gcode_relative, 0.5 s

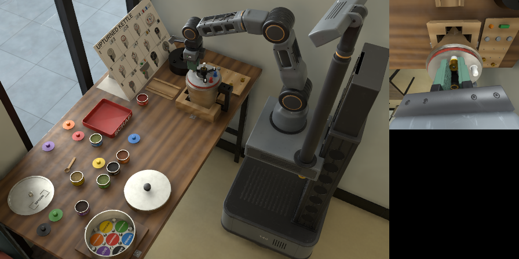R 496 19 211, 0 0 -100, 10 -99 0, 17. Base. Camera -59 1211 1420, 26 -57 -78, -91 -42 0

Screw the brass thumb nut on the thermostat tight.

G91 G1 X-0.3 Y0.2 Z0.0 A-0.1 B-0.1 C-57.1 S0.0
